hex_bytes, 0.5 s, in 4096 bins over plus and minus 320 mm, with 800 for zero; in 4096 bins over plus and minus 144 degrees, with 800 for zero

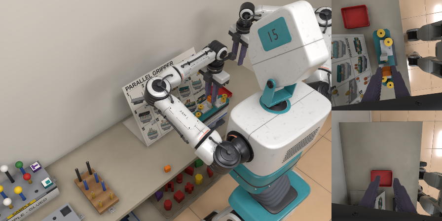R 338 1009 1243, -1 100 -1, 54 0 -84, 35. L 192 1029 1010, 0 100 1, 64 1 -77, 24. Base. Camera 2070, 0 74 67, 100 0 0

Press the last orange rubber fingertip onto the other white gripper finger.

800800800800800800B928017FF7E9800800800ADC800800800
